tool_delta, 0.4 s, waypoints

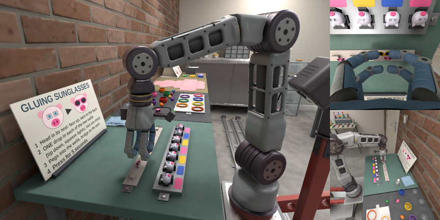R -62 294 473, -1 100 0, -15 0 -99, 18, tips 18 -18 131, 18 16 131, -18 11 128, -18 -11 128. Camera 332, 0 32 95, 100 -1 0

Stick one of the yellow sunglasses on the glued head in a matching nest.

R552389491501497503485t500504498i500494497m500500500r500500500
